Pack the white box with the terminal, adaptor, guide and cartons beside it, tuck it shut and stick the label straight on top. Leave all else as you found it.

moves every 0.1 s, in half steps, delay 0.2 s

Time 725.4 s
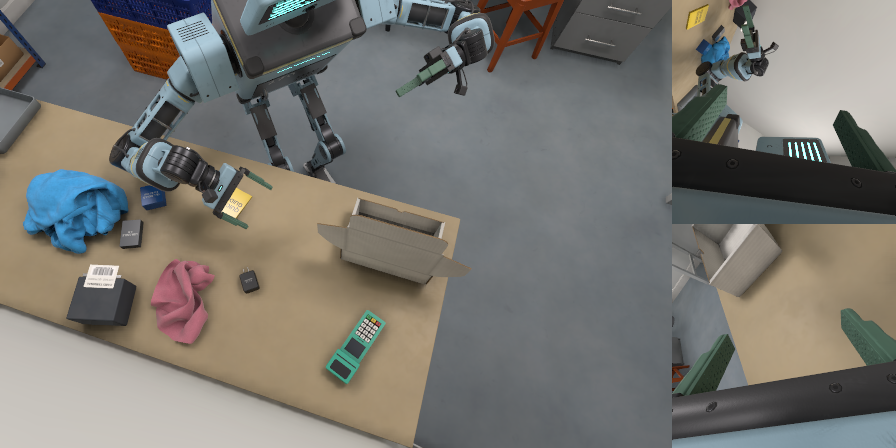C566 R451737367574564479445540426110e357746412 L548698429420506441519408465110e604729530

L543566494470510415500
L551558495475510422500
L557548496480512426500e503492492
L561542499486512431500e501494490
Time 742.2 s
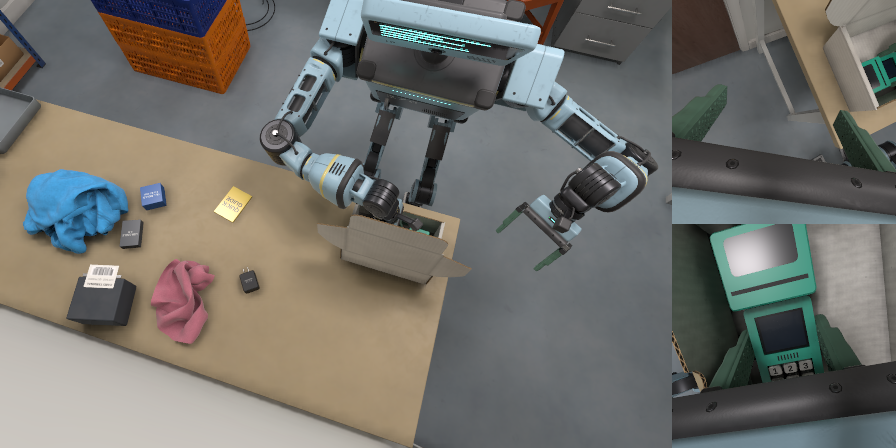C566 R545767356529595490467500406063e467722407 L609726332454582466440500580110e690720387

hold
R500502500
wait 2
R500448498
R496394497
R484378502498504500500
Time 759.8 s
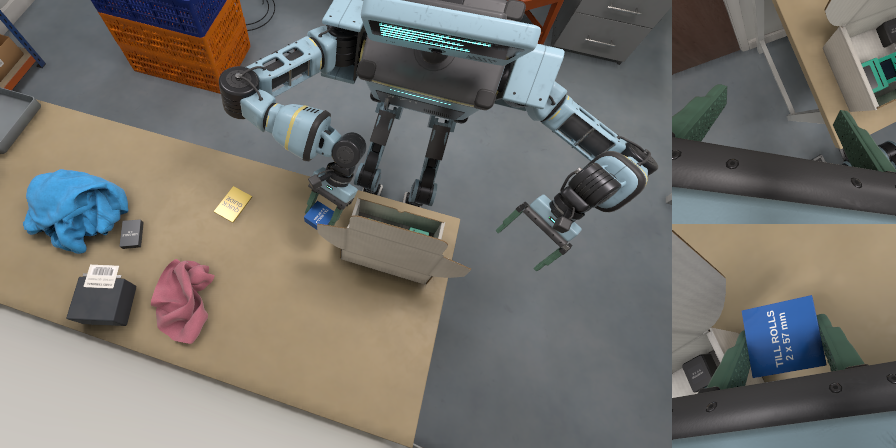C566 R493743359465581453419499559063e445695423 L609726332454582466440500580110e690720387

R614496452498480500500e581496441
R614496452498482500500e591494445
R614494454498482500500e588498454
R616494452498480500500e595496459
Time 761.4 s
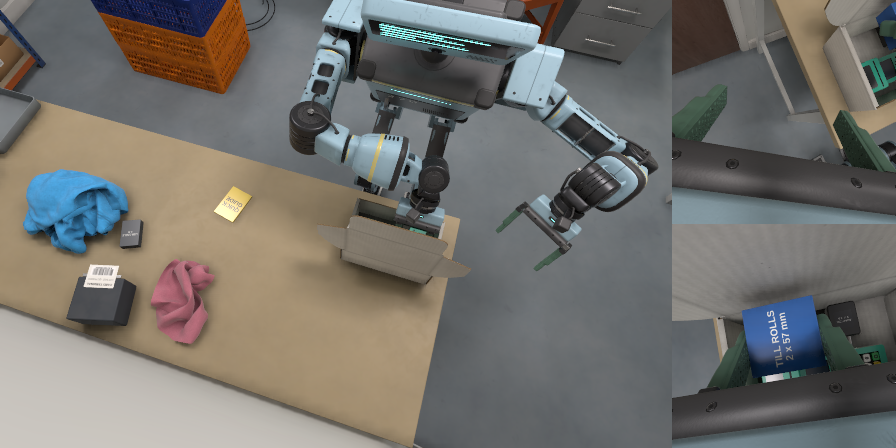C566 R547742338481581445406500533063e486695398 L609726332454582466440500580110e690720387

hold
hold
R511538481
R519576466500498500500
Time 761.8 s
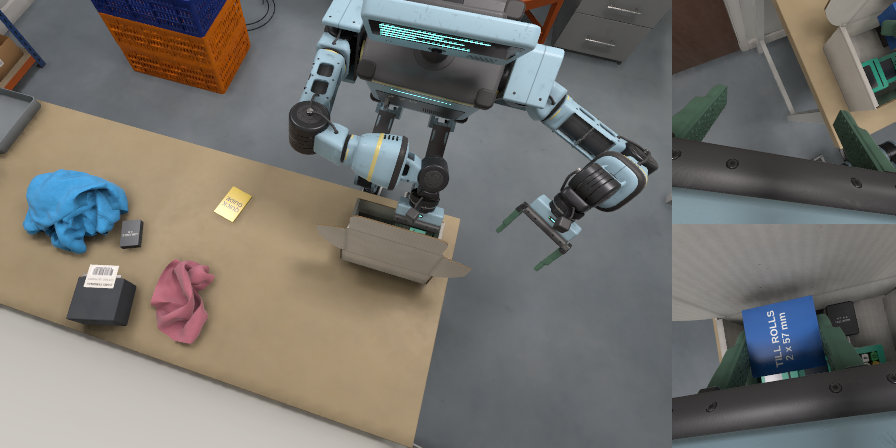C566 R546741338481581445406500533063e486694398 L609726332454582466440500580110e690720387

R514594476
R505592493
R498574500
R498552502500500500510
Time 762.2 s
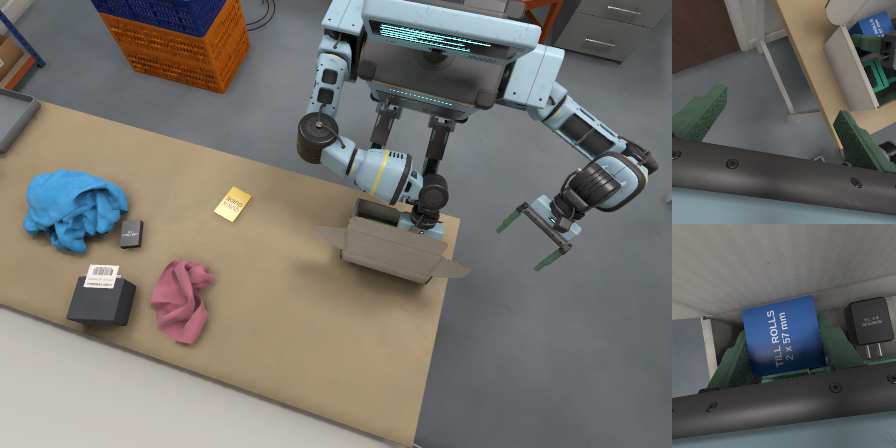C566 R549757334481581445405500532063e490702396 L609726332454582466440500580110e690720387

R500526500500500500508
R502508500
hold
hold
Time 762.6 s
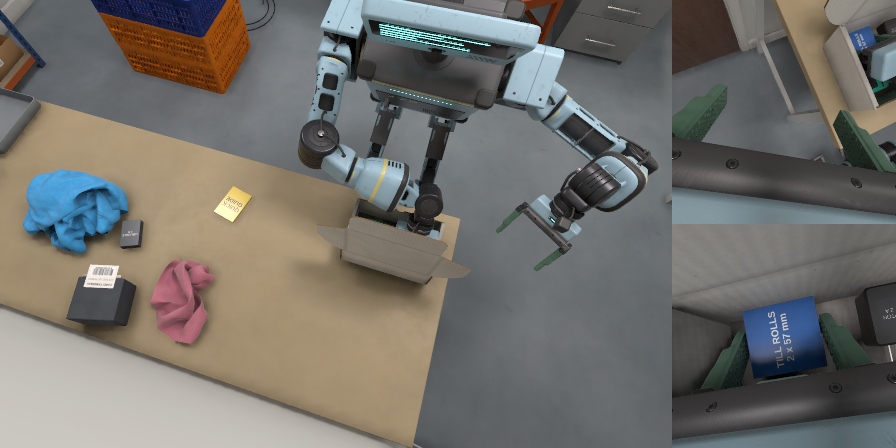C566 R549767333481581445405500532071e491709396 L609726332454582466440500580110e690720387

hold
hold
hold
R502500500
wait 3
R500446498
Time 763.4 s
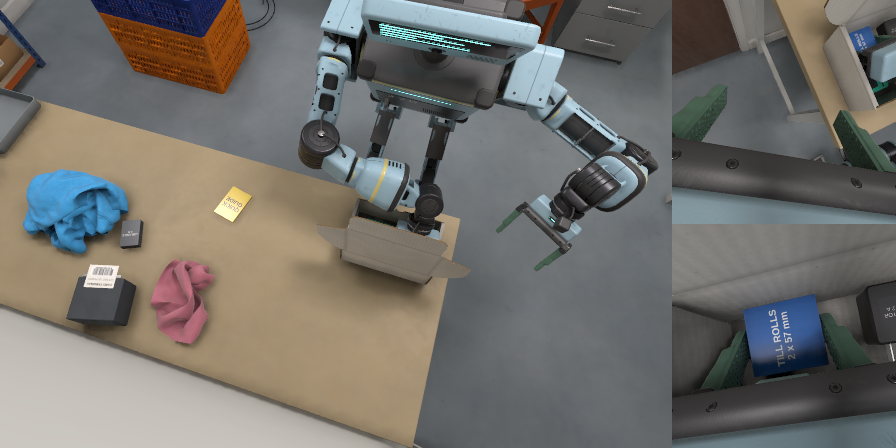C566 R549767334481581445405500532071e491709396 L609726332454582466440500580110e690720387

R498394500500500500535e490436503
R487376504500502500500e485422506
R472388512500506500500e476434511
R435426527500514500500e449458519
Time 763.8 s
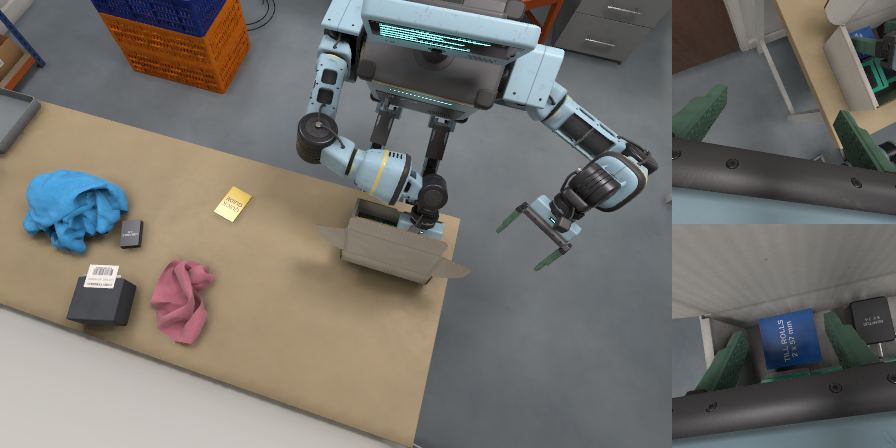C566 R549752334481581444405500532086e490703396 L609726332454582466440500580110e690720387

R403464542500520500500
R386488550502522500500
R381496553502522500500
R381498553500524500500
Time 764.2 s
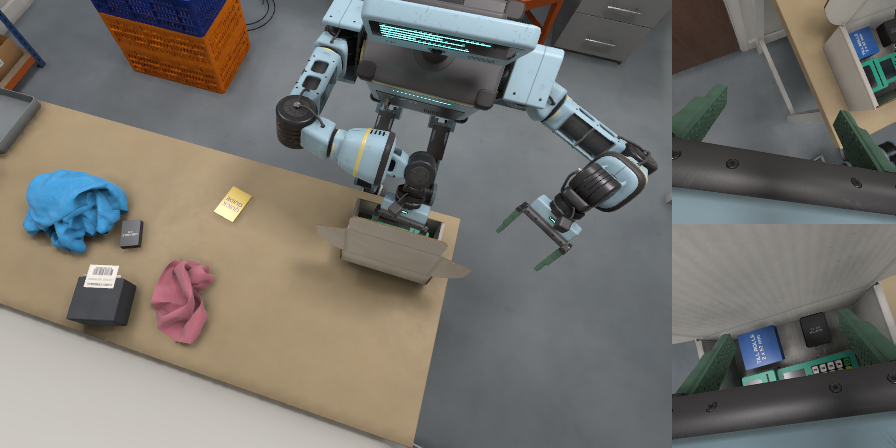C566 R533738341475581447409501543106e479692401 L609726332454582466440500580110e690720387

R379498555500526502500
R381498553502524502500e418496561
R381496553502524500500e423496570
R379496555502524500500e424502576
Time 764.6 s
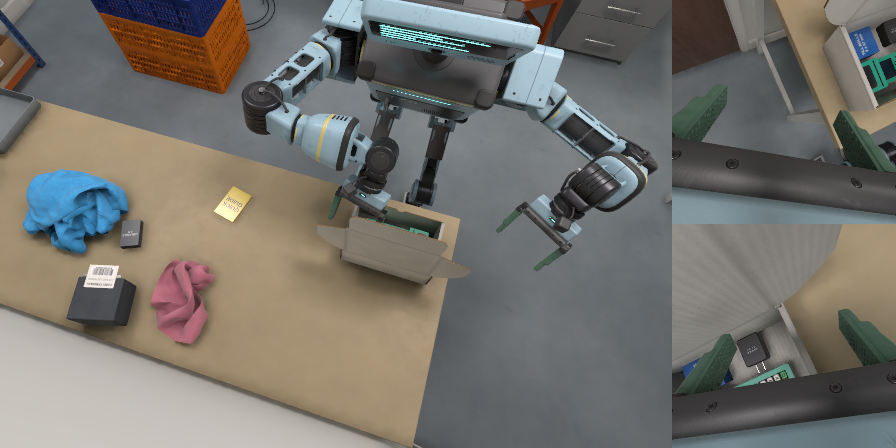C566 R507737353466581451418500558106e459693411 L609726332454582466440500580110e690721387

R381500553500524500500e432504579
R381500551500524502500e439502582
R382498549502524502500
R382500549502524500500
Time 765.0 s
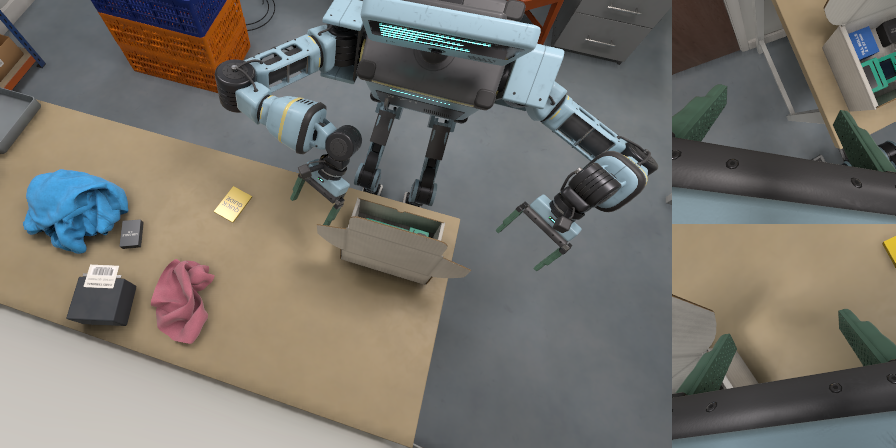C566 R481736364458581458430501571106e442692428 L609726332454582466440500580110e690720387

R380500547500524500500
R380502547500524502500e465514586
R380500545500524502500e471508587
R382500543500522500500e478510582
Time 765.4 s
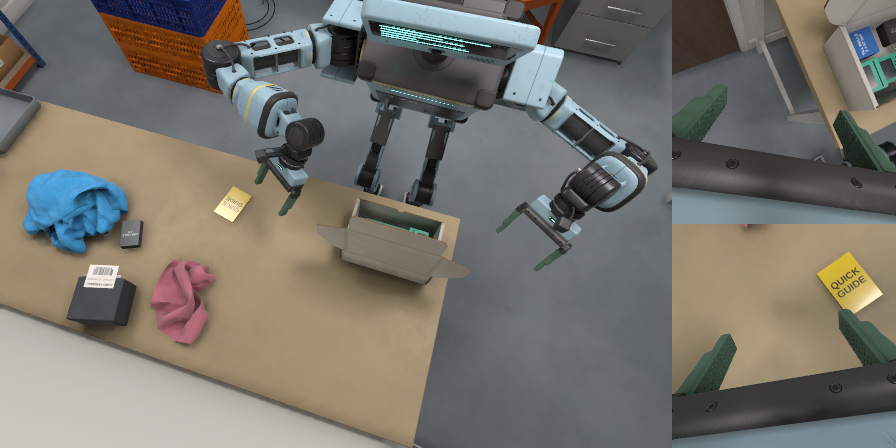C566 R454736375451581467444500583106e430695447 L609726332454582466440500580110e690721387

R380502545500522500500e485514573
R378504545500524502500e488516567
R380502545500524502500e493514560
R382500545500524502500e496510552
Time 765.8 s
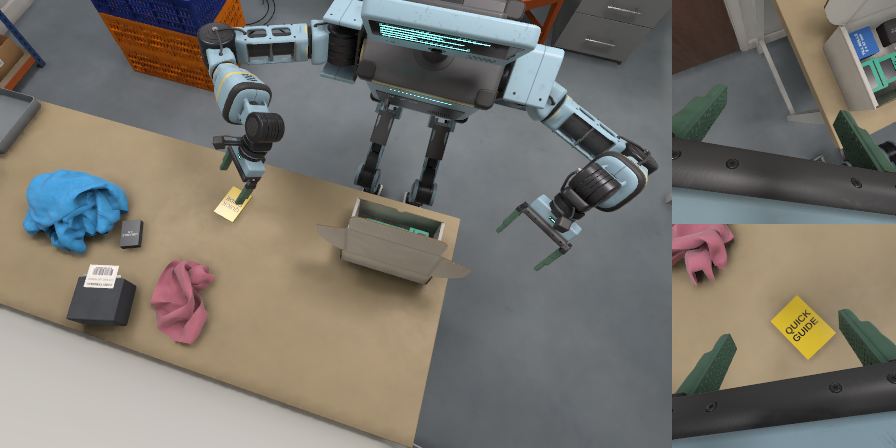C566 R428736385446581476459500591106e425698465 L609726332454582466440500580110e690720387

R382500545500522502500e498508544
R382502545500522502500e501508536
R382502545500524502500e500506526
R382500545500524502500e500504516
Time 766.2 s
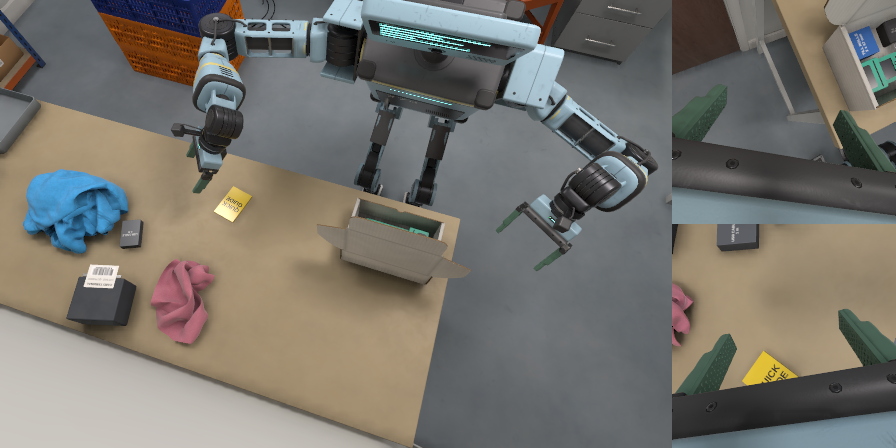C566 R401736394442580486476500597106e424700477 L609726332454582466440500580110e690720387

R382500545500522500500e501502508
R382502545500522500500e500500498
R382502543500522502500
R382500543499522504500
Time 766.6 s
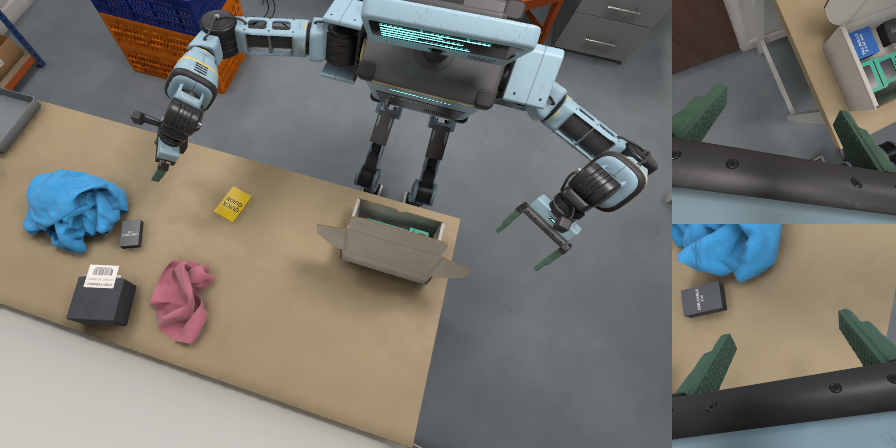C566 R375737405441581496494500600106e424701481 L609726332454582466440500580110e690720387

R391500541500522502500
R434498525500514502500
R479498507
hold
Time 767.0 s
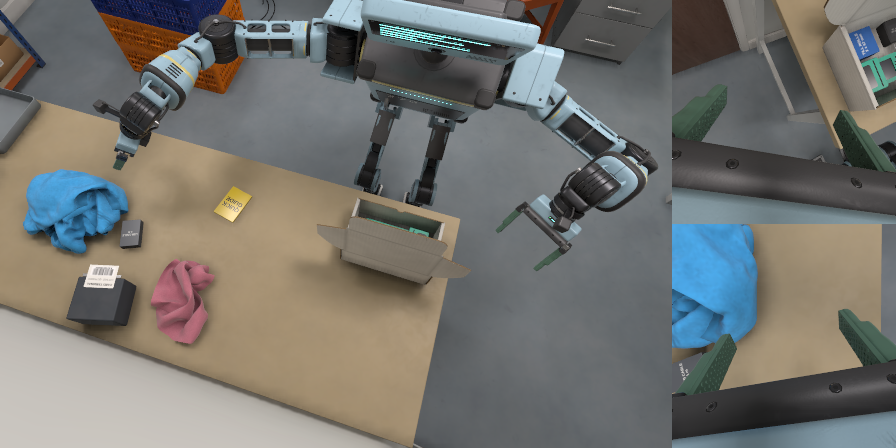C566 R351738414441581506510500599106e424701477 L609726332454582466440500580110e690720387

hold
hold
hold
R500500498
R501502496
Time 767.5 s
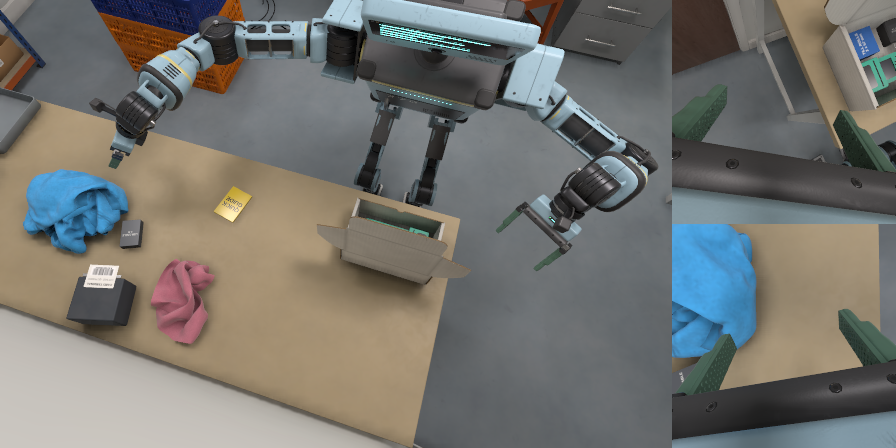C566 R350737414440580506511500599106e424701476 L609726332454582466440500580110e690720387

hold
hold
hold
B503500505
B512499519
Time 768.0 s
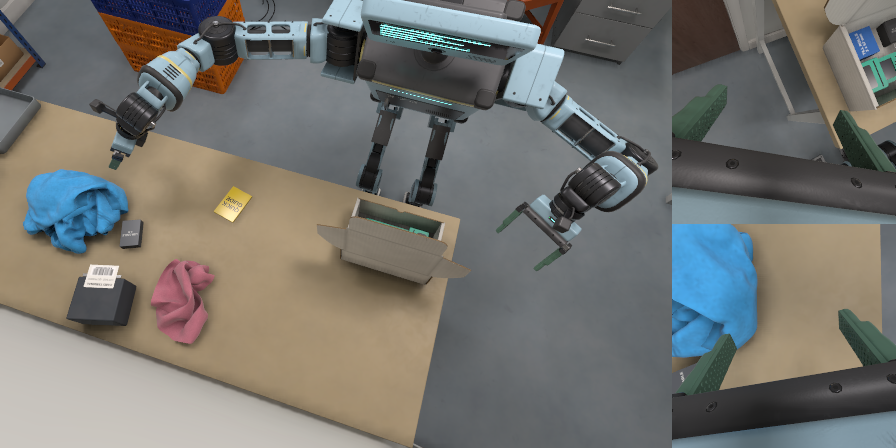C566 R350738414440580506510500599106e424701475 L609726332454582466440500580110e690720387

B523499537
B530499548
B531499550
R500498500 B525498539
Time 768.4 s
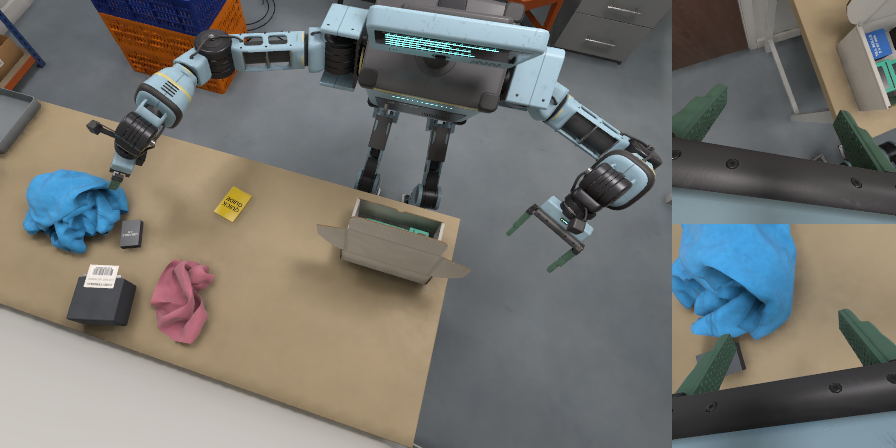C566 R353737391440580501503501600106e422701462 L618726329457582462434500575110e694720389

B513499522
hold
hold
hold
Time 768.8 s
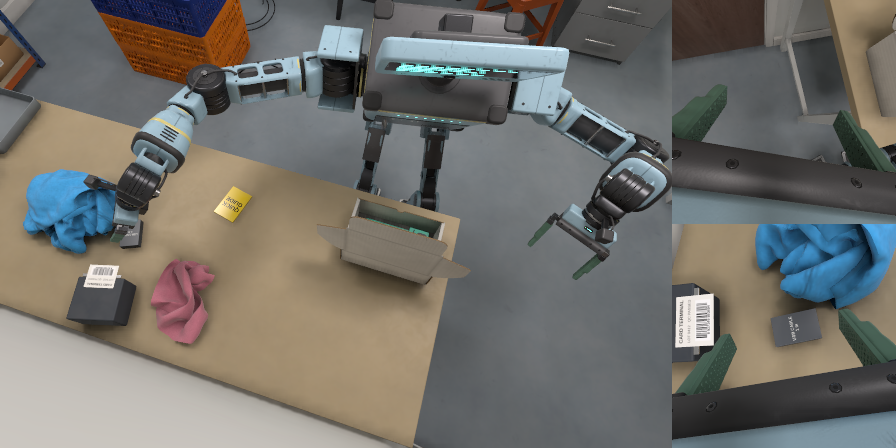C566 R360738360440580496493500600106e422701434 L629726325461582458427500568110e700720394

hold
hold
hold
R500508502
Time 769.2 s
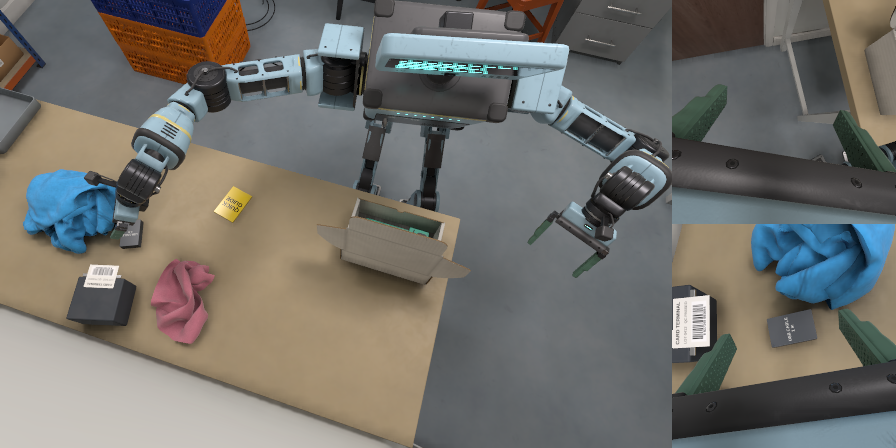C566 R360737362440580496493500600106e422701435 L629726326461582458427500568110e700720394

R498552502
R497590504
R497570504
R500524502
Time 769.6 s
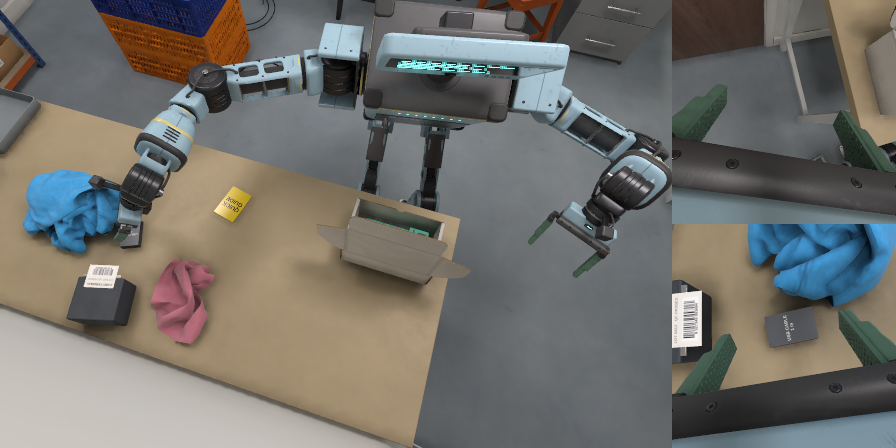C566 R360745362440580496493500600106e422702435 L629726326461582458427500568110e700720394

hold
hold
hold
hold
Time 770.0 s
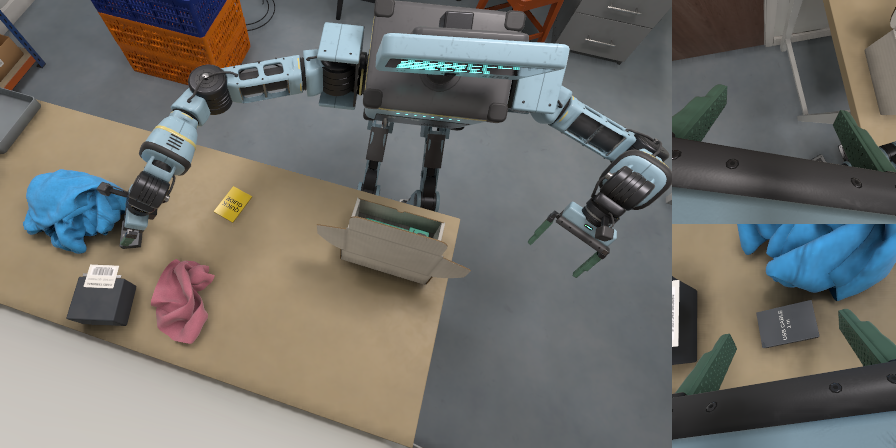C566 R359751362440580496493500600106e421705436 L629726326461582458427500568110e700720394

R500498502
R499498504
hold
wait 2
R488536498
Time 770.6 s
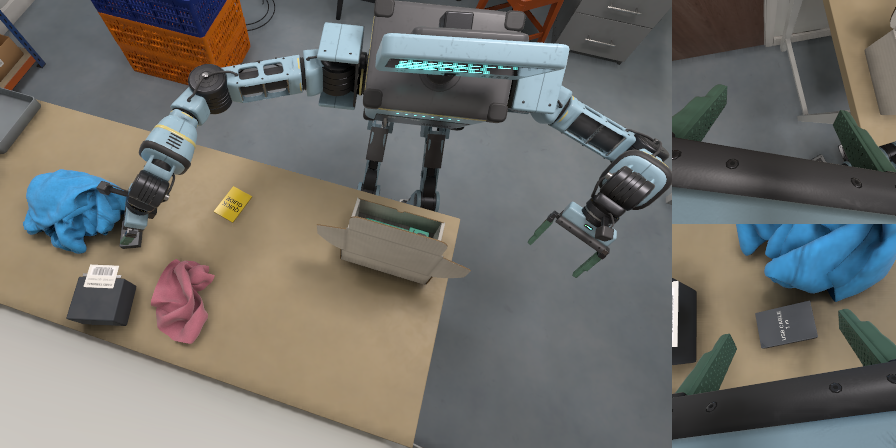C566 R359750363440580496493500600106e421704436 L629726326461582458427500568110e700720394

R476570497500498500500
R476570497
R484552498
R490538499
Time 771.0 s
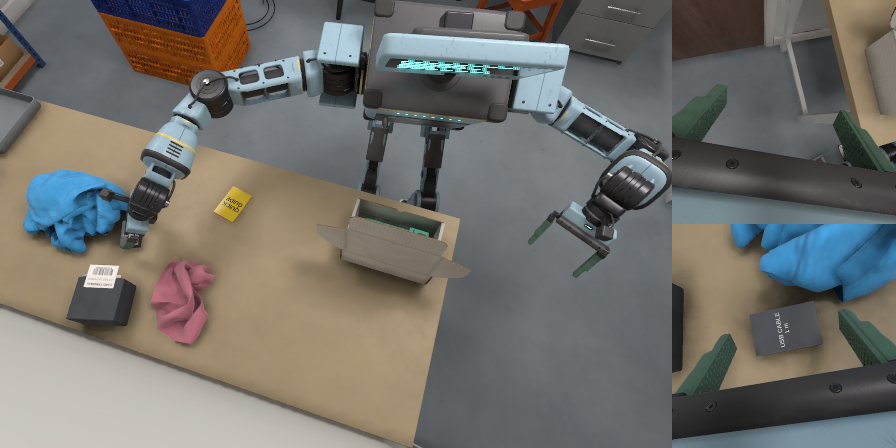C566 R356760362440580496492500600106e422707434 L629726326461582458427500568110e700720394

R492530501500500500460
R494518499500500500460
R498506500500500500460
hold
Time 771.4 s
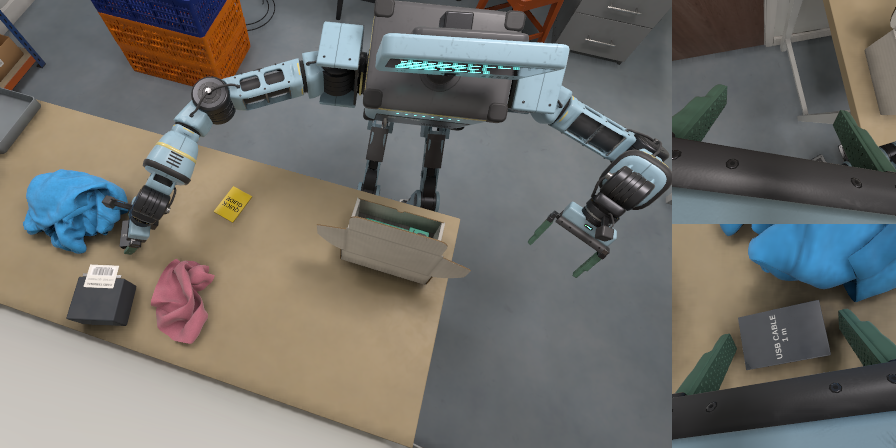C566 R354768362440580495492500600106e423709431 L629726326461582458427500568110e700720394

hold
R500500500500500500460
R500500500500500500460
R500500500500500500490
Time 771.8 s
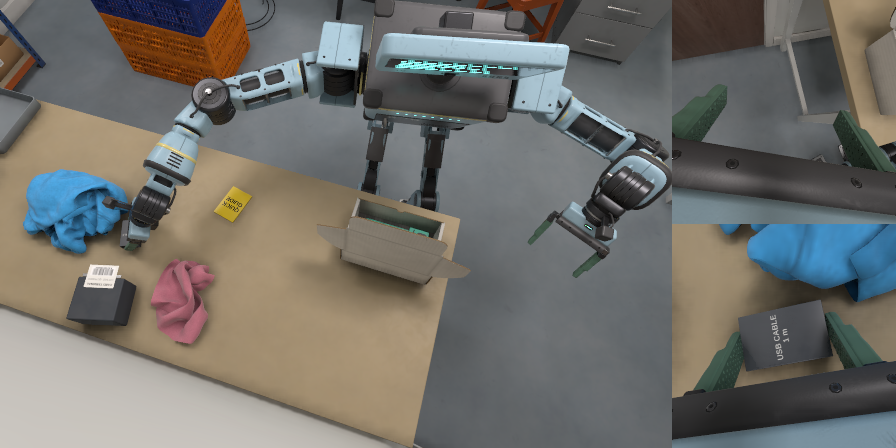C566 R354768362440580495492500600079e423710431 L629726326461582458427500568110e700720394

R500500500500500500490
R500500500500500500490
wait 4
R502460498
R507422495500498500500
R531416484500490500500
R559432470502484498500e497474520
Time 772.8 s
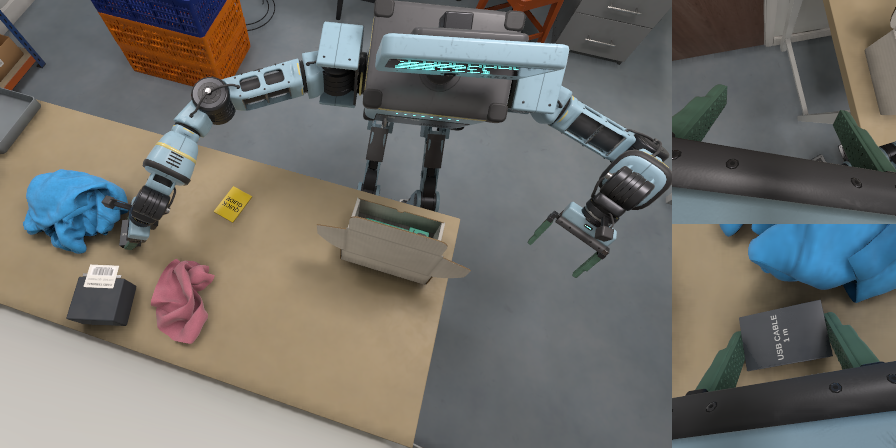C566 R354765362440580495492500600078e423709431 L629726326461582458427500568110e700720394

R583452456502476498500
R598472450500472498500
R607482449501470496500
R605482449503470496500
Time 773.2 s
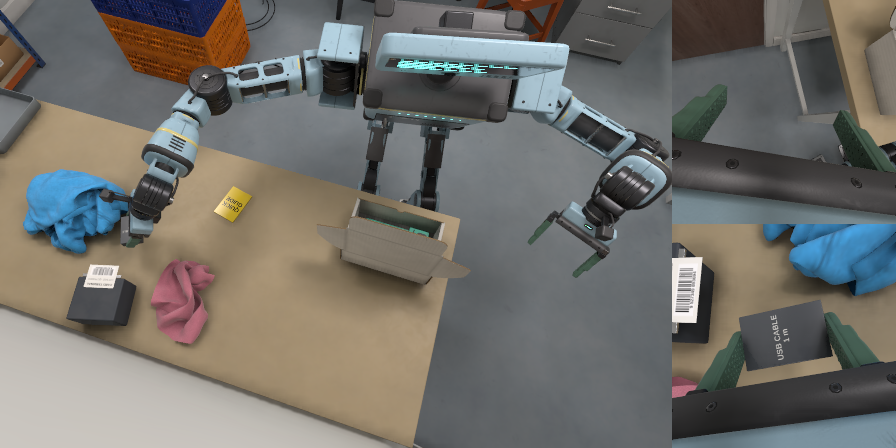C566 R365750356441580489480499598078e422704435 L629726326461582458427500568110e700720394

R607482445503470496500
R607482447501470496500e503486478
R609482447501470496500
R607480447500470498500
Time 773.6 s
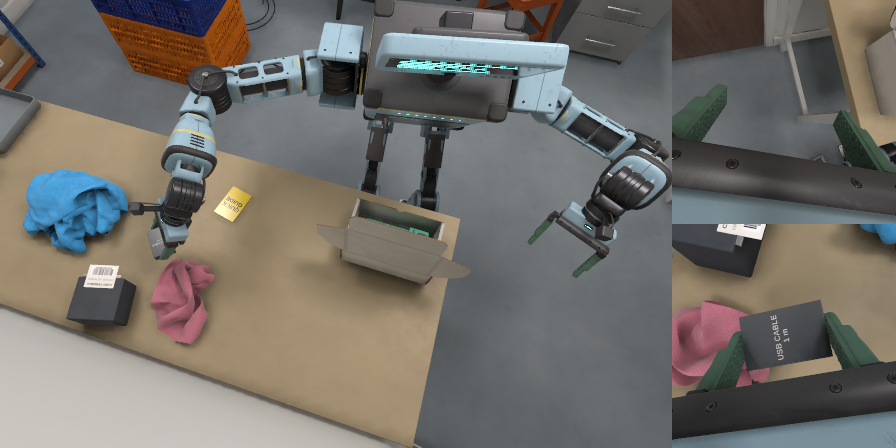C566 R389745345447581477459499591078e422703434 L629726326461582458427500568110e700720394

R607482449502470498500
R607482449503470496500
R609480447501470496500
R608482449500470498500e519486450
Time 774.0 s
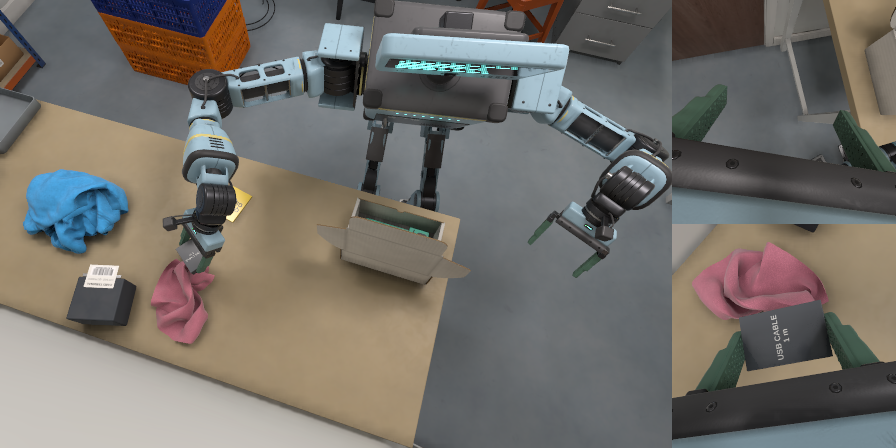C566 R412741333454582466439499579078e424701427 L629726326461582458427500568110e700720394

R608480449500470498500e521482451
R600480452501472496500e523484453
R561490471500482498500
R518496490
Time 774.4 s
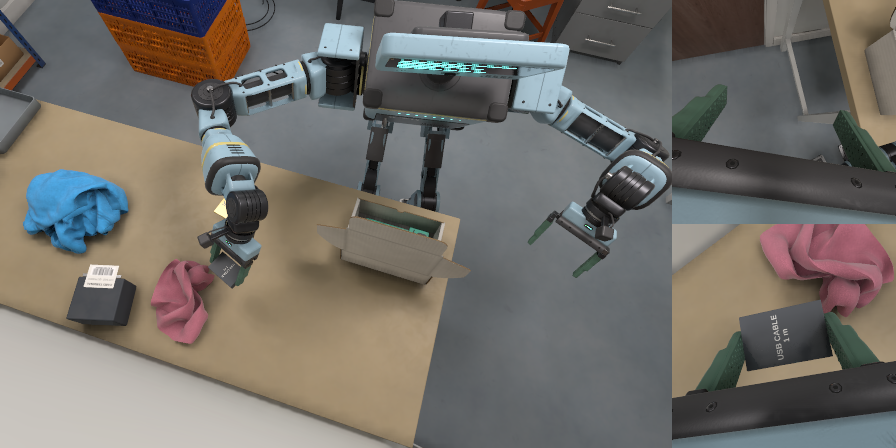C566 R436737322465583457423500563078e428698417 L629726326461582458427500568110e700720394

hold
hold
B499501499
B492504491
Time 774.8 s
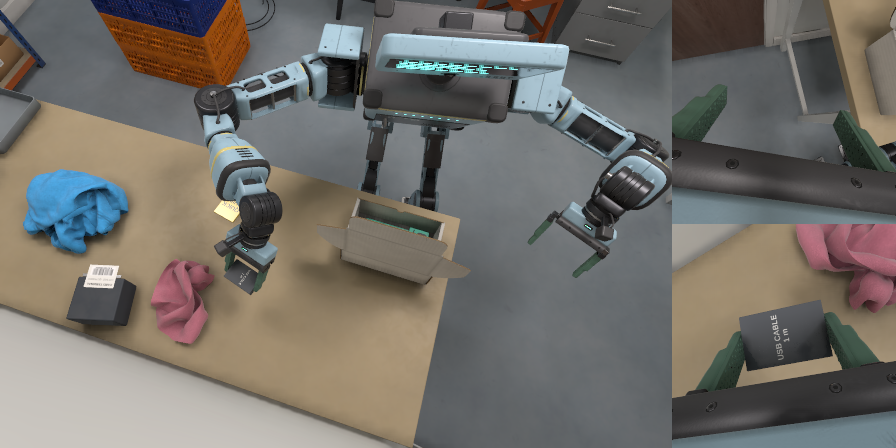C566 R444735318469584455418500557078e430697413 L629726326461582458427500568110e700720394

B479511478
R501496506500500500500 B466519464
R505492507 B457525456
B456525455
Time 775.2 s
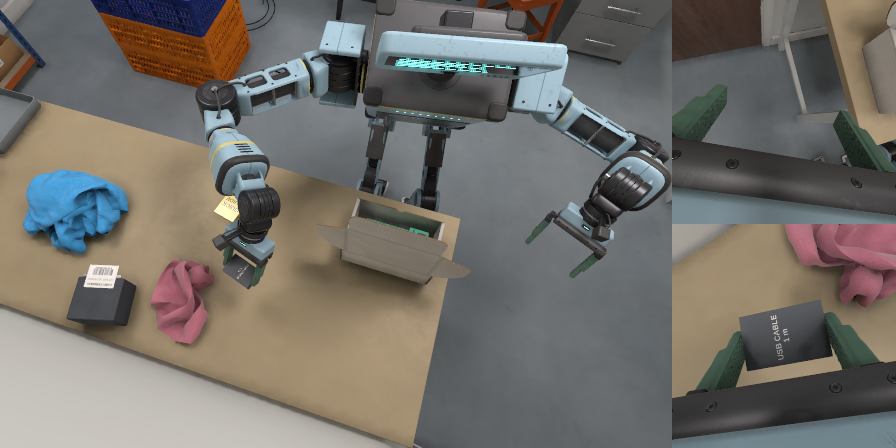C566 R442736325468584456420500560078e431697421 L627726327460582460429500571110e700720394

B461522459
B472516469
B486507485
hold
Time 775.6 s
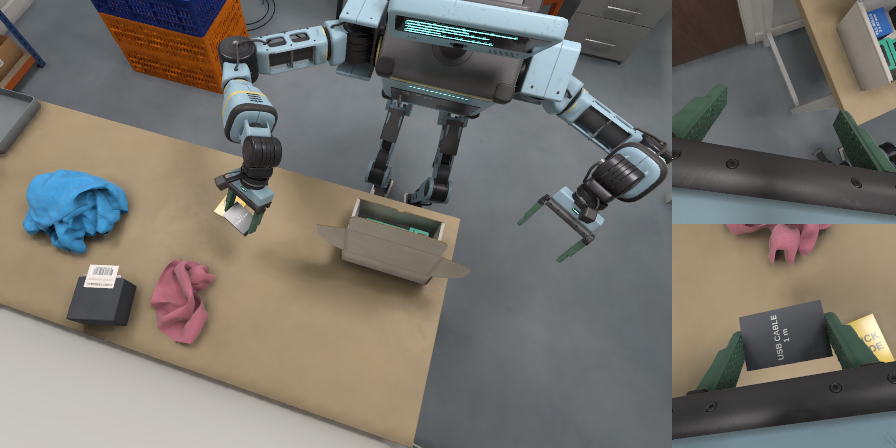C566 R439735361462584461428500570078e440697456 L622726338454582465439500579110e703720393

hold
hold
hold
hold
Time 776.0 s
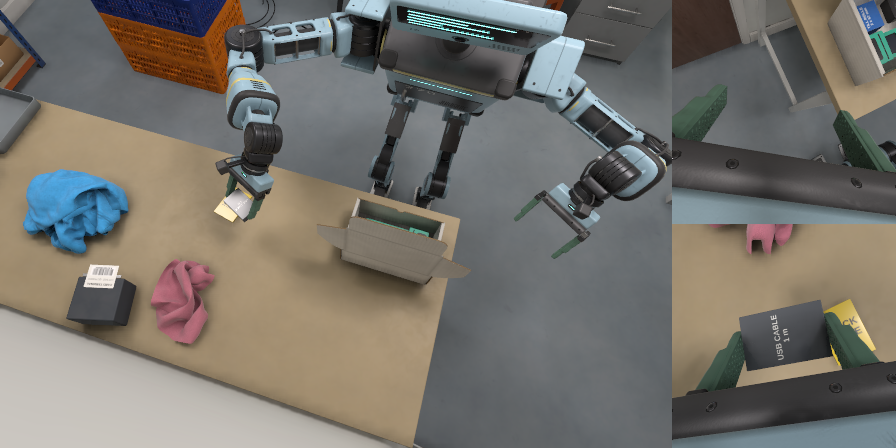C566 R438736367461584462430500572078e442697462 L621726339454582466441500581110e704720393

hold
hold
hold
R555500498498486502500
R612500496498474502500
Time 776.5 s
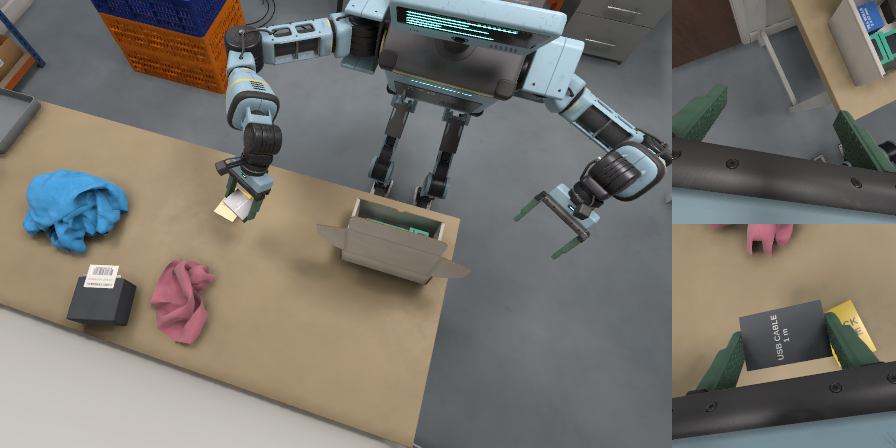C566 R438735367461584462430500572078e442697462 L621726339454582466441500581110e703720393

R634500493498470502500
R631502491498472502500e511490467
R630506485498476502500
R628504478498478502500
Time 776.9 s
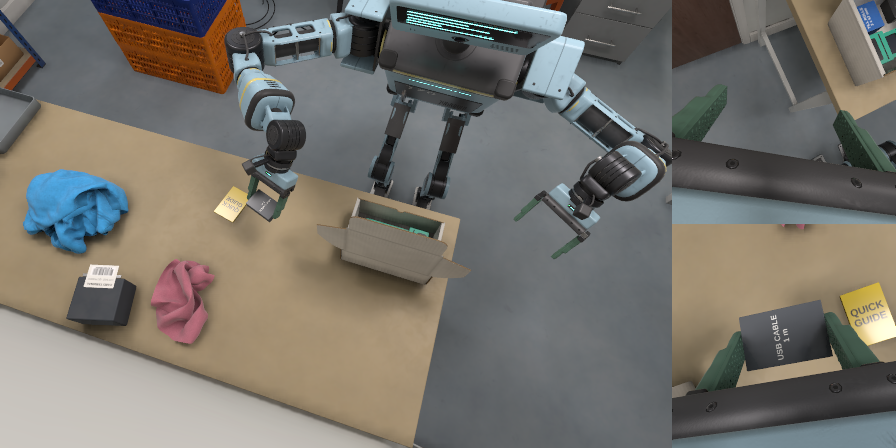C566 R457735366466582455420500560078e443697460 L621726339454582466441500581110e703720393

R625506472498482500500
R622510465498486500500e544492422
R621512459498490500500e557492413
R620512455498492500500e568496411
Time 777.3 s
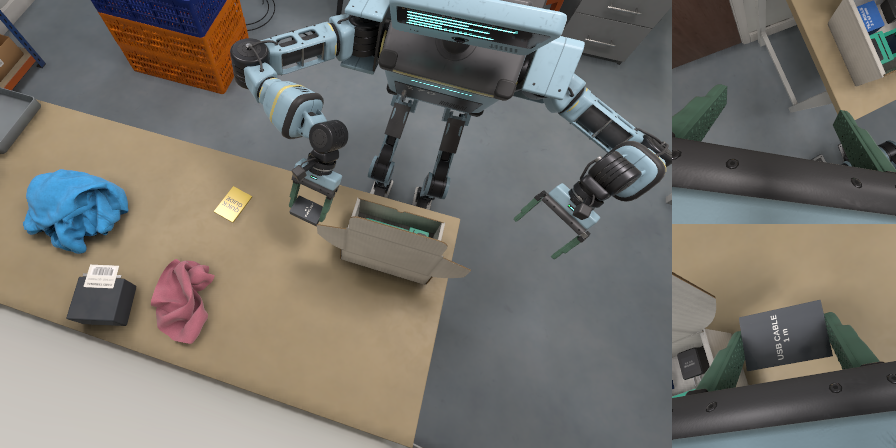C566 R485736362473581448411500546078e449696447 L621726339454582466441500581110e703720393

R618512455500492500500e573502416
R618512457498492500500e580502421
R618512455498492500500e588500426
R618512455498492502500
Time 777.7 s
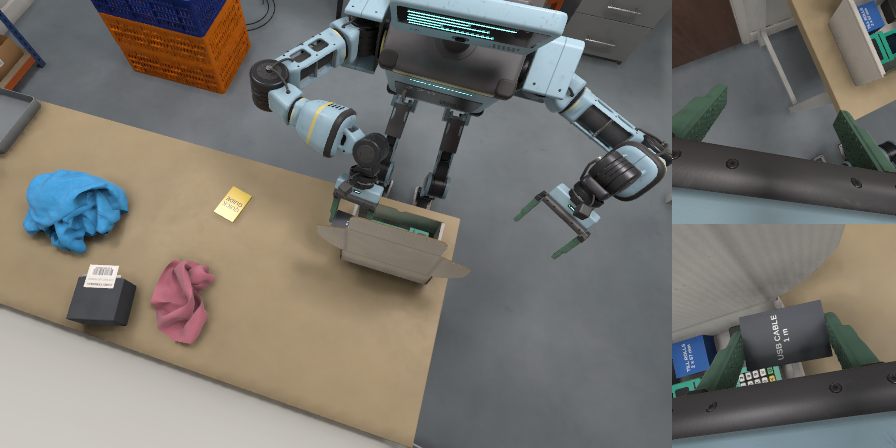C566 R512739352476581446408500540078e464695428 L621726339454582466441500581110e703720393

R618512455498492500500
R609510459498494500500
R569506474498496500500
hold
